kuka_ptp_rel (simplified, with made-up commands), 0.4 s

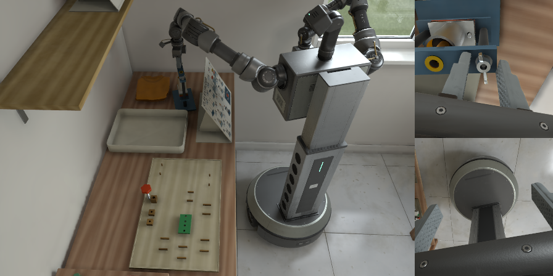R joints 123 11 -110 129 -60 17 -153, 378 -87 995, 0 0 -100, 0 -100 0, 110. L joints -48 133 27 70 -72 35 -4, 529 586 1026, 0 0 -100, 95 -30 0, 33. Torso joints 699. Base. Camera -1020 764 2063, 67 -14 -73, -23 -97 -2

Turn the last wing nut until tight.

L: PTP_REL {A1 -0.14, A2 0.01, A3 -0.06, A4 -0.18, A5 0.12, A6 0.09, A7 -0.08}
L: GRIP(26.7)
